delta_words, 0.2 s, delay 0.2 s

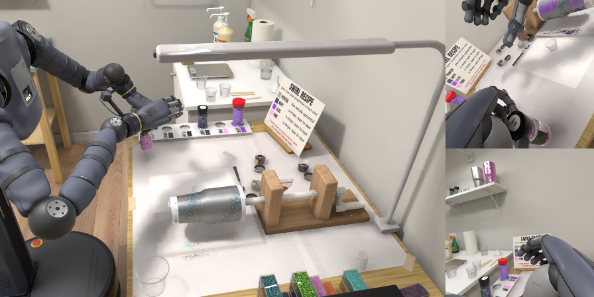R -171 573 1072, 17 48 86, 84 -52 13, 72, tips 15 4 124, 22 90 125, 4 90 125, -13 90 122, -27 90 109. L -254 702 1156, 0 100 0, -98 0 21, 23, tips 17 -19 108, 17 -71 108, 6 -44 64, -10 -41 57, -21 -41 51. Base. Camera 811, 2 56 83, 100 -3 0

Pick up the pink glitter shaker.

R right 3 down 3 near 10 tipaway 1 cw 1 close 13t501509500i499496500m500498500r500497500l499499500 L right 16 up 15 near 15 tipnear 3 cw 1 tipright 4 close 15t501479492i504522489m500499499r500498499l500499499 B500500500
